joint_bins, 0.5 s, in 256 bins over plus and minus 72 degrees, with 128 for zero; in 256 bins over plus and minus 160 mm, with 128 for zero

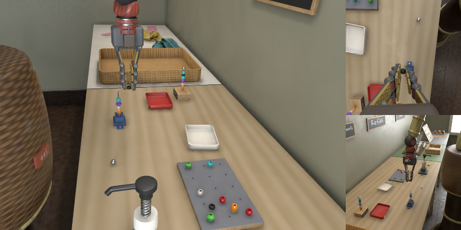R joints -55 23 34 103 -2 20 128, 312 394 180, 1 -1 -100, -95 -32 -1, 13. Torso joints 410. Camera 471 -476 531, -1 88 -47, 100 4 5

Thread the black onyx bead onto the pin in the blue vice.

116 130 126 124 128 131 113 1 128
